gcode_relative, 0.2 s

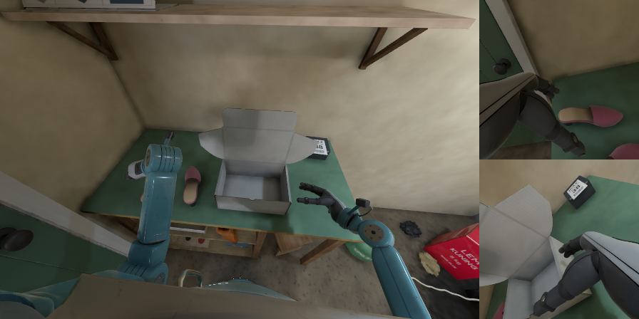R 434 -185 966, 30 94 -15, 82 -33 -46, 96, tips 15 -11 123, 21 105 125, 4 105 125. L 422 346 1027, 45 13 -88, 27 -96 0, 96, tips 15 11 123, 21 -105 125, 4 -105 125. Base. Head 6 48. Camera 113 8 1476, 67 7 -74, 10 -99 0

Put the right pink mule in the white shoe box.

T1 G91 G1 X13.0 Y-12.8 Z27.4 A1.0 B5.5 C1.0 S92.8
T1 M100 (thumb) 0.1 3.0 0.2
T1 M100 (index) 0.0 -3.6 0.3
T1 M100 (middle) 0.0 -2.4 0.0
T2 G91 G1 X10.5 Y-19.9 Z-19.9 A0.0 B0.0 C0.0 S86.3
T2 M100 (thumb) 0.1 -6.1 1.2
T2 M100 (index) -0.1 5.9 0.8
T2 M100 (middle) 0.0 2.1 0.0
